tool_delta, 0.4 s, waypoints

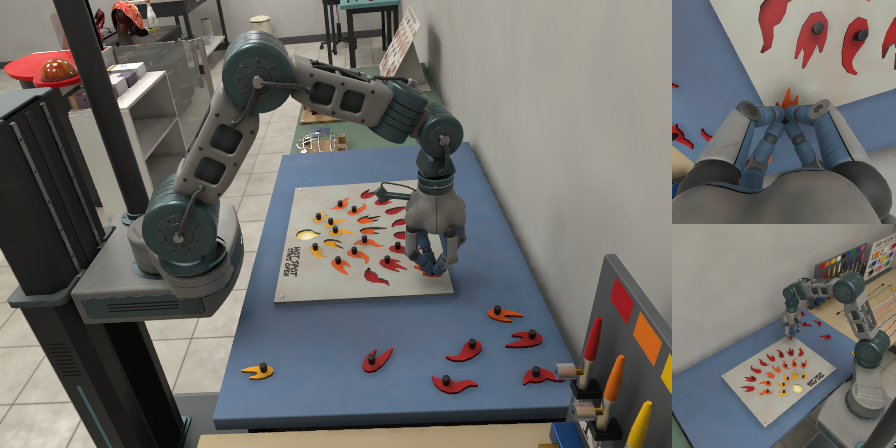R 131 582 762, 1 100 0, 92 0 39, 6, tips 0 -12 157, 14 0 157, 0 13 157, -11 0 158. Base. Camera 642, -5 53 85, 100 9 0

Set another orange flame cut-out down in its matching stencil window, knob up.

R606492499501500603494t500511494i484500491m500483490r517500490 B500500500
